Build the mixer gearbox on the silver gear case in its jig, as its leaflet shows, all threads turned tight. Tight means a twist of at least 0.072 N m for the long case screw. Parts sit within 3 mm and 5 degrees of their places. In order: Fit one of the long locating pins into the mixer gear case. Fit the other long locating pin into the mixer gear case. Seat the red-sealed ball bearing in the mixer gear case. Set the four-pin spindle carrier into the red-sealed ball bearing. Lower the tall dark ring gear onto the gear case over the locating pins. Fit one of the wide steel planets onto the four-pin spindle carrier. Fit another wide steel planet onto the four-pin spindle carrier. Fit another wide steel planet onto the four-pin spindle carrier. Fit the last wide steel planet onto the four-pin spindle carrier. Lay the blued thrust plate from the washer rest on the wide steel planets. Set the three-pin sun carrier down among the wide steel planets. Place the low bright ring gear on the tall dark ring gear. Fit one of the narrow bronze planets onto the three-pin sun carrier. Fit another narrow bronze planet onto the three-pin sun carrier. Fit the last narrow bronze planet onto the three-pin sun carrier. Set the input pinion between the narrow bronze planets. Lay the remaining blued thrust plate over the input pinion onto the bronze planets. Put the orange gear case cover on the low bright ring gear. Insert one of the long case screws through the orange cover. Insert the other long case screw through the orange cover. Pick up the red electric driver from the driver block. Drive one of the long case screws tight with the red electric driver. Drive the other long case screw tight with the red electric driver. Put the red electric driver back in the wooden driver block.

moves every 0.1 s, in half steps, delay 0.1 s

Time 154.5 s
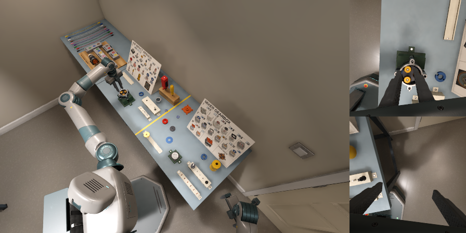C561 R574753243500600500534500406128e549697162 L389756459500600500559500581030e338701391

hold
hold
L513482491500496500492
L532470482500494500500
L563470467500488500500e518482512
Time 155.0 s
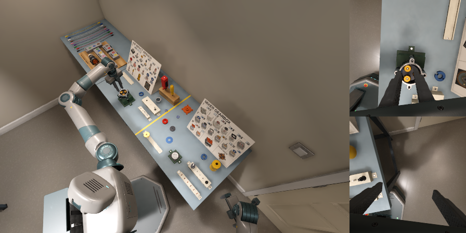C561 R574753243500600500534500406128e549697162 L390754458500600500558500582022e339701392

L592480453500484500500e528480519
L617494443500478500500e537492528
L629504437499476498500
L633512434499476498500
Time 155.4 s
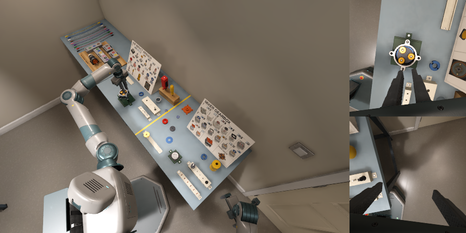C561 R574753243500600500534500406128e549697162 L407753451499600500549500587022e344699395

L633516434499476498500
L633522434500476500500
L633526434500474500500
L630534434499474498500
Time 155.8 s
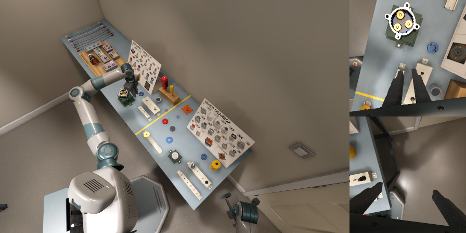C561 R574753243500600500534500406128e549697162 L429756441499600500537500593022e354702403

L630538434500476497500
L626544436500476497500
L622546440500478497500
L600548450499482498500
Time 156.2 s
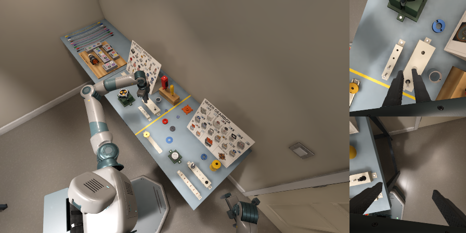C561 R574753243500600500534500406128e549697162 L447762432500600500525500597022e364706408

L574548462499486498500
L541534478
L518518487
hold
